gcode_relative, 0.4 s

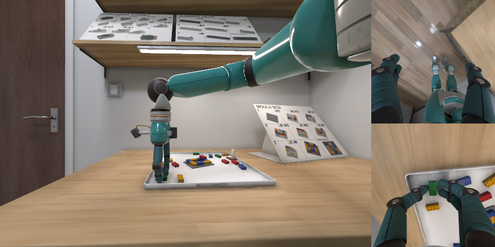R 453 -268 21, 1 -1 -100, 71 -71 1, 20, tips 0 -19 145, 12 19 147, -12 18 147. L 470 156 219, 0 0 -100, 0 -100 0, 126, tips 0 75 145, 12 -74 147, -12 -74 147. Base. Head -46 0. Camera 158 -64 163, 70 -72 0, -72 -70 0

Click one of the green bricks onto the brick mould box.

T1 G91 G1 X0.1 Y0.5 Z2.0 A0.0 B0.0 C0.0 S0.0
T1 M100 (thumb) 0.0 6.2 -0.2
T1 M100 (index) 0.0 -7.3 0.0
T1 M100 (middle) 0.0 -7.5 -0.1
